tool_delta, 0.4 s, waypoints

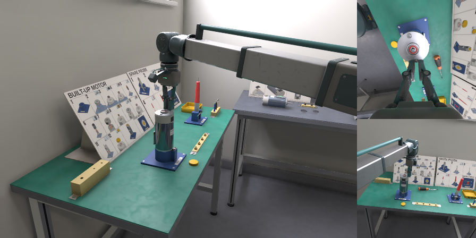R -30 289 914, 0 100 0, -85 0 53, 8. Base. Camera 500, 1 35 94, 100 -2 0

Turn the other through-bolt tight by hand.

R500498500500500530504 B499500500
